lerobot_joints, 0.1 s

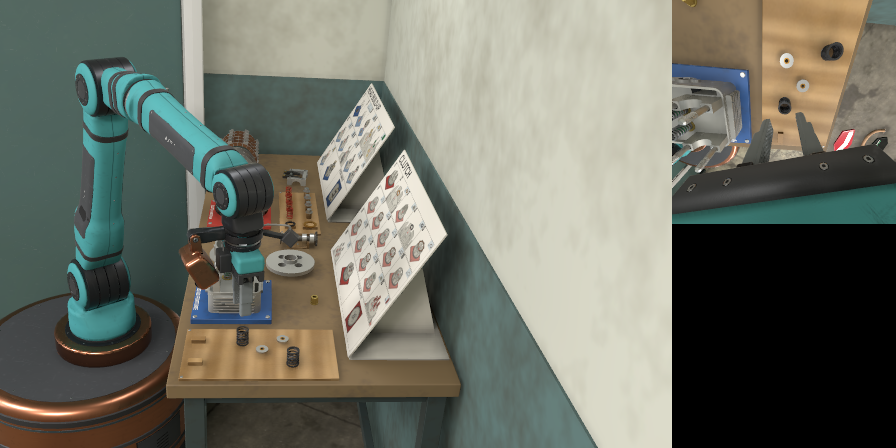R joints 63 12 88 0 81 106, 380 -640 87, 0 0 -100, 17 -98 0, 33. Camera 265 -1710 776, 23 87 -44, 97 -22 7
{"j1.pos": 63.5, "j2.pos": 11.6, "j3.pos": 87.6, "j4.pos": 0.0, "j5.pos": 80.8, "j6.pos": 106.5, "grip.pos": 30}

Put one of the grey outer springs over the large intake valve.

{"j1.pos": 63.5, "j2.pos": 11.7, "j3.pos": 89.7, "j4.pos": -0.1, "j5.pos": 78.4, "j6.pos": 106.5, "grip.pos": 30}
